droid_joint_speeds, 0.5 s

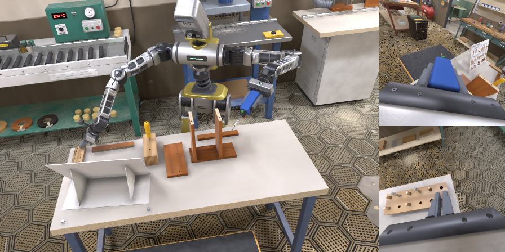R joints 71 49 -111 48 -132 50 101, 543 -602 39, 27 -66 -71, -92 -38 0, 6. L joints 88 90 -74 115 -83 37 -1, 501 338 405, 82 -40 -40, -43 -90 1, 42. Torso joints 464. Base. Camera 1661 430 1194, -75 -25 -62, -26 96 -7

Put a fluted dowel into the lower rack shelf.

[0.27, 0.18, -0.08, 0.37, 0.04, 0.14, -0.13, 1.00, 0.00, 0.00, 0.00, 0.00, 0.00, -0.01, 0.00, 0.71, 0.001, 0.000, 0.000, 0.000]
